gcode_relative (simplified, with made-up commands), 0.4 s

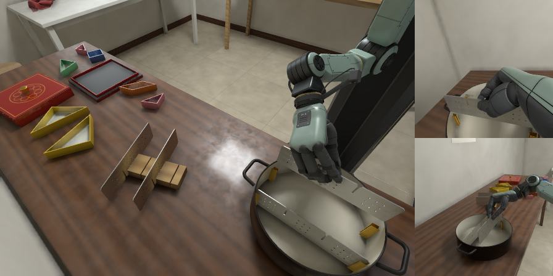R 450 239 164, -18 69 -70, 92 37 12, 0, tips 20 49 148, 27 65 151, 5 64 149, -16 63 145. Base. Camera 819 353 596, -28 -60 -75, -89 45 -3

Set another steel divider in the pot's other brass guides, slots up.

G91 G1 X1.8 Y1.2 Z-16.2 A0.9 B0.6 C-0.5 S0.0
